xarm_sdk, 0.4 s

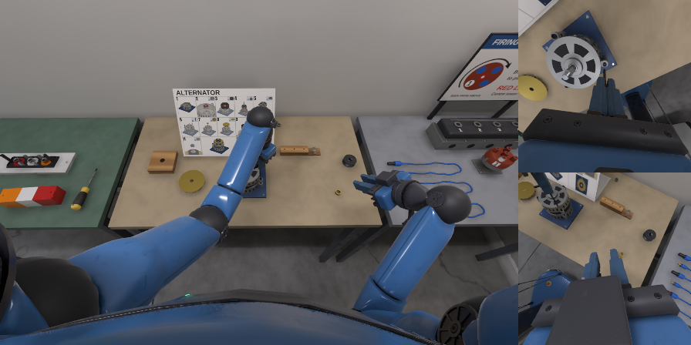R 457 -264 306, 60 38 -70, 65 -74 16, 20. L 574 38 190, 0 0 -100, -59 -81 0, 4. Base. Camera 100 5 888, 53 4 -84, 8 -100 0
right.set_servo_cartesian([456.8, -263.8, 306.0, 167.1, -43.9, 50.6])
right.set_gripper_position(184)
left.set_servo_cartesian([574.4, 37.6, 189.8, 179.9, 0.2, -36.1])
left.set_gripper_position(38)
base.move(0.0, 0.0, 0.0)

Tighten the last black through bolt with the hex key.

right.set_servo_cartesian([456.8, -263.8, 306.1, 167.1, -43.9, 50.6])
left.set_servo_cartesian([577.6, 35.1, 179.0, 180.2, -0.2, -36.1])
left.set_gripper_position(1)
base.move(0.2, 0.0, 0.0)
